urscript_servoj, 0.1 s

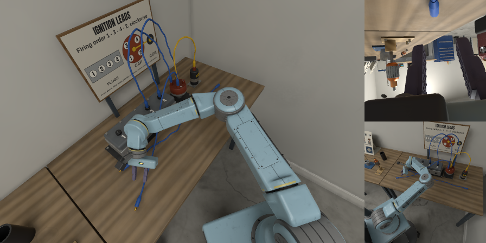R joints 3 78 79 92 -57 75 77, 400 401 89, -58 34 -74, -45 -89 -6, 31. Torso joints 494. Base. Camera 123 258 711, 60 -13 -79, -29 -95 -6
servoj([0.0489, 1.3556, 1.3801, 1.6133, -0.9883, 1.3008, 1.3476])
rq_move(143)
set_torso([0.494])
set_base([0.000, 0.000, 0.0000])

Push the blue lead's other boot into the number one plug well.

servoj([0.0136, 1.4346, 1.3923, 1.6336, -0.9248, 1.2119, 1.4404])
